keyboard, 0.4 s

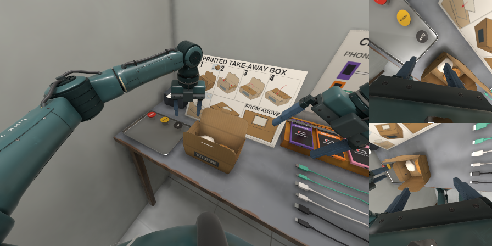R 276 257 251, -40 88 25, 75 47 -46, 110. L 11 326 449, -1 100 4, 100 1 -1, 70. Base. Head 8 40. Camera 460, 0 64 76, 100 0 0

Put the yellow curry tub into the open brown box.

L> a60 f36 w51 k3 e3
